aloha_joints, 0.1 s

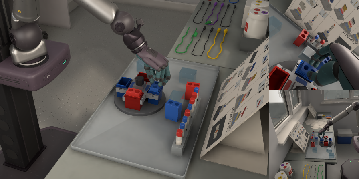R joints 27 23 29 104 -19 19 8, 585 -8 103, 0 0 -100, 100 6 0, 15, tips 15 32 124, 24 62 125, 7 62 125, -10 40 66, -21 39 59. Torso joints 548. Base. Camera 882 -968 778, -30 76 -58, 93 36 -1
[0.479, 0.404, 0.500, 1.815, -0.334, 0.335, 0.142, 0.15, 0.015, 0.032, 0.124, 0.024, 0.062, 0.125, 0.007, 0.062, 0.125, -0.010, 0.040, 0.066, -0.021, 0.039, 0.059, 0.548, 0.000, 0.000, 0.000]

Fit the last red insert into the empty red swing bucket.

[0.486, 0.397, 0.509, 1.811, -0.327, 0.347, 0.136, 0.29, 0.015, 0.021, 0.124, 0.024, 0.073, 0.125, 0.007, 0.073, 0.125, -0.010, 0.041, 0.066, -0.021, 0.039, 0.060, 0.548, 0.000, 0.000, 0.000]
